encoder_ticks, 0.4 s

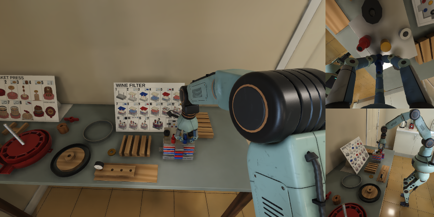R joints -13 31 91 -2 53 74, 523 117 997, 0 0 -100, 50 -87 0, 14, tips 0 -15 145, 11 7 146, -15 8 145. Torso joints 304. Base. Head 1 40. Camera 55 212 1567, 77 2 -64, 3 -100 0
1905,2402,3081,2028,2646,2888,14,0,-15,145,11,7,146,-15,8,145,304,0,0,2048,2065,2499

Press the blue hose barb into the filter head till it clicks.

1905,2402,3082,2029,2645,2889,14,0,6,133,-16,-9,125,14,-8,125,304,0,0,2048,2063,2498
